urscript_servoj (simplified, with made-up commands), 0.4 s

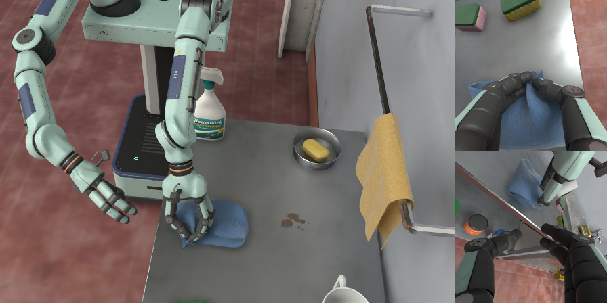R joints 22 98 78 47 -67 49 -38, 872 52 925, 37 80 -47, 71 9 70, 36, tips 0 -30 176, 15 29 178, -15 29 178. L joints -12 74 -25 46 -28 42 92, 912 229 913, 47 19 -86, 0 -98 -22, 3, tips 0 13 176, 15 -6 177, -15 -20 178. Torso joints 585. Camera 1562 323 2033, -64 -2 -77, -8 100 5
right: servoj([0.3775, 1.7091, 1.3684, 0.8181, -1.1660, 0.8496, -0.6681])
right: rq_move(194)
right: set_thumb([0.000, -0.030, 0.176])
right: set_index([0.015, 0.029, 0.178])
right: set_middle([-0.015, 0.029, 0.178])
left: servoj([-0.2012, 1.2992, -0.4322, 0.8075, -0.4805, 0.7326, 1.6065])
left: rq_move(250)
left: set_thumb([0.000, 0.013, 0.176])
left: set_index([0.015, -0.006, 0.177])
left: set_middle([-0.015, -0.020, 0.178])
set_torso([0.585])

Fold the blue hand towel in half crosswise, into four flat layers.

right: set_index([0.015, 0.028, 0.178])
right: set_middle([-0.015, 0.028, 0.178])
left: servoj([-0.2733, 1.1691, -0.4578, 0.9998, -0.4789, 0.6841, 1.6444])
left: rq_move(255)
left: set_thumb([0.000, 0.004, 0.172])
left: set_index([0.015, 0.001, 0.174])
left: set_middle([-0.015, -0.013, 0.176])
